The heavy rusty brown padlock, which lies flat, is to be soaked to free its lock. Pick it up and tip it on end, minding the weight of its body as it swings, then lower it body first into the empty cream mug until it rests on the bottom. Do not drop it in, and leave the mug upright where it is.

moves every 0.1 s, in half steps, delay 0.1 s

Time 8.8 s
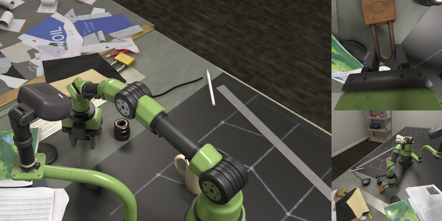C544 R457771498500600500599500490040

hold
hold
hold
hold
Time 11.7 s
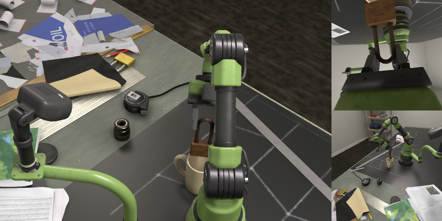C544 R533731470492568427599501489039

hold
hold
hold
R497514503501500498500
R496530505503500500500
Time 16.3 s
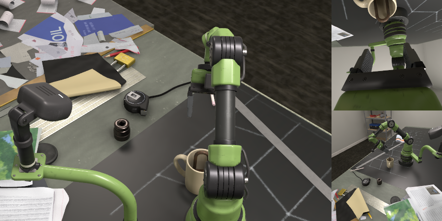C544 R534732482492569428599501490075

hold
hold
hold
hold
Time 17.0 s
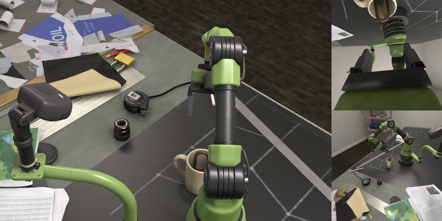C544 R534732482492569428599501490075

done
